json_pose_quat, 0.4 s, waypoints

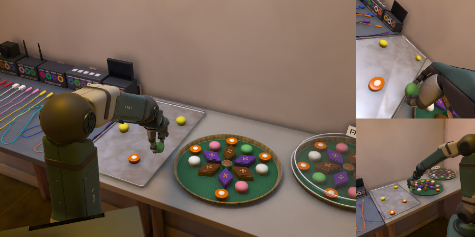R 460 -235 80, 3 3 -100, 81 -59 1, 19, tips 15 23 124, 15 71 125, 7 43 69. Base. Camera -579 -85 849, 82 -17 -54, -22 -97 -3
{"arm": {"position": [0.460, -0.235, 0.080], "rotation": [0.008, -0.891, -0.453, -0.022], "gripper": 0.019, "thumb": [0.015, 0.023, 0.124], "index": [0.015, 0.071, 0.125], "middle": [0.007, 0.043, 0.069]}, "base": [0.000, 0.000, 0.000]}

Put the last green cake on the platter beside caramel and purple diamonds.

{"arm": {"position": [0.346, -0.327, 0.070], "rotation": [0.003, -0.952, -0.307, -0.018], "gripper": 0.005, "thumb": [0.015, 0.025, 0.123], "index": [0.015, 0.068, 0.124], "middle": [0.007, 0.043, 0.068]}}
